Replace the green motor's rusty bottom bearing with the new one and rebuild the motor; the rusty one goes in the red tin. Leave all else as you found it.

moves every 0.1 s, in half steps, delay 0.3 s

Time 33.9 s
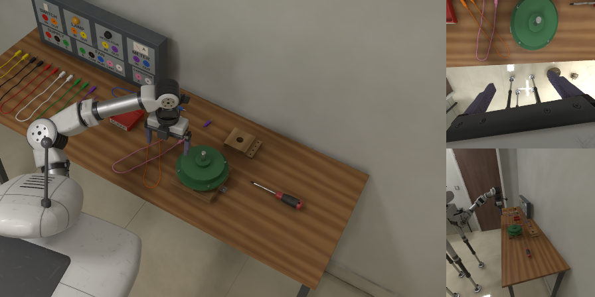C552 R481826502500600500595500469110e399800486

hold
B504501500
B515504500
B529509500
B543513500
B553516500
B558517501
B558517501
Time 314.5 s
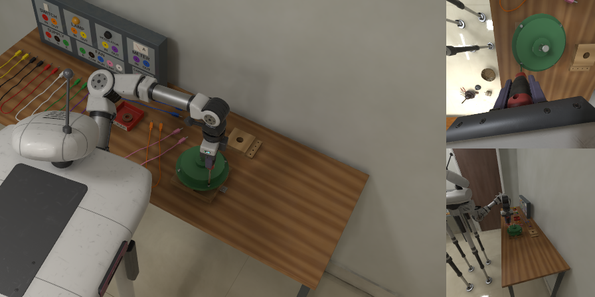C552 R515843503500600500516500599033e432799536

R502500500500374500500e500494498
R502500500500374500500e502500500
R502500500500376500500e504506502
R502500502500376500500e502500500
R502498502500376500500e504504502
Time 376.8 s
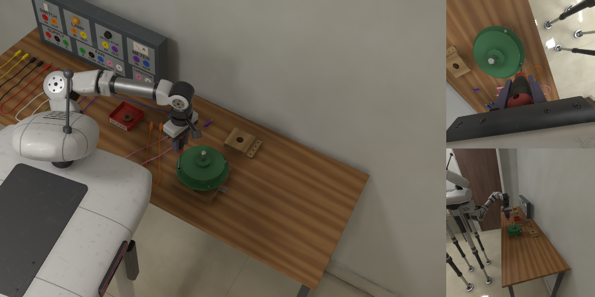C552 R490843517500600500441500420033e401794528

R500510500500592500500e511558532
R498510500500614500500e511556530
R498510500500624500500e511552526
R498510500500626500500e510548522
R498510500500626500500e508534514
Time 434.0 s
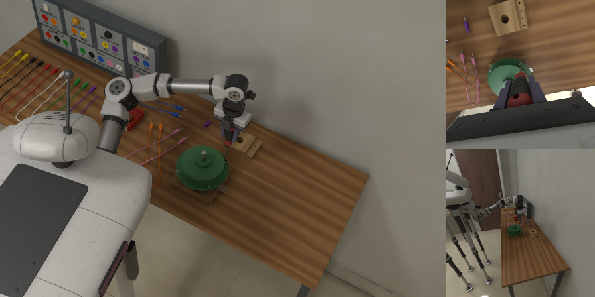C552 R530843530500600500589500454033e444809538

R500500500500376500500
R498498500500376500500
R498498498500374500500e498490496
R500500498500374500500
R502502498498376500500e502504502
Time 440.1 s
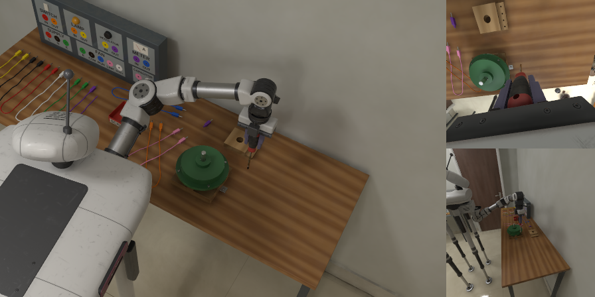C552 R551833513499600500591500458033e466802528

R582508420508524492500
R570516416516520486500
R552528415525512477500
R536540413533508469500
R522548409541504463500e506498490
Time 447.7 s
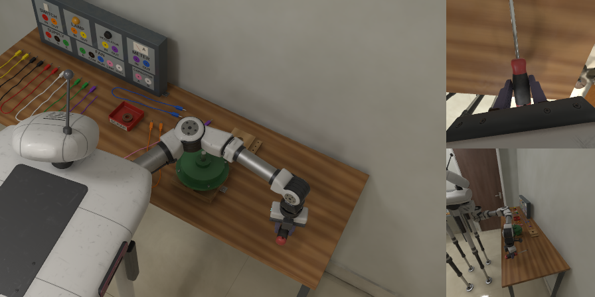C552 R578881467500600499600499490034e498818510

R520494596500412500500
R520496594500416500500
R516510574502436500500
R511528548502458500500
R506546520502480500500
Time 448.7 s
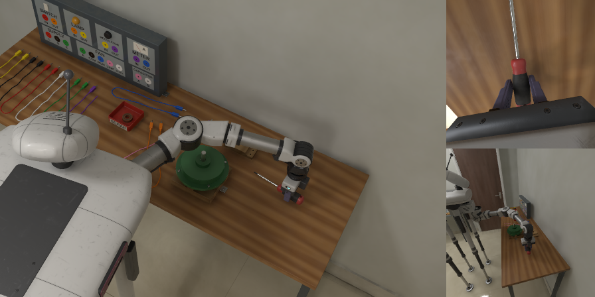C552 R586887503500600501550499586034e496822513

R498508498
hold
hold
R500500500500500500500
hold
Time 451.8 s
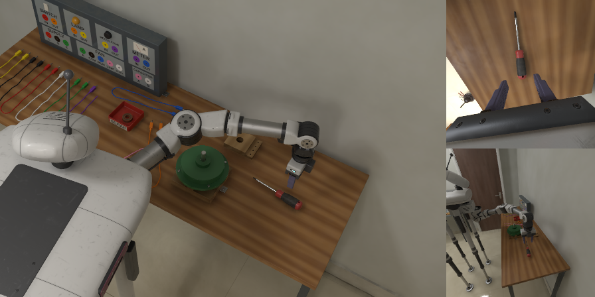C552 R586862503501600500551499586054e496811510

hold
hold
hold
hold
hold
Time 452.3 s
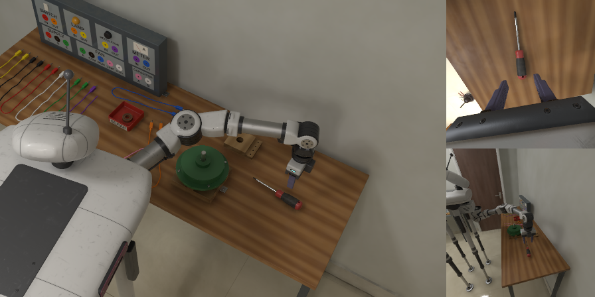C552 R586862503501600500551499586054e496811510

done
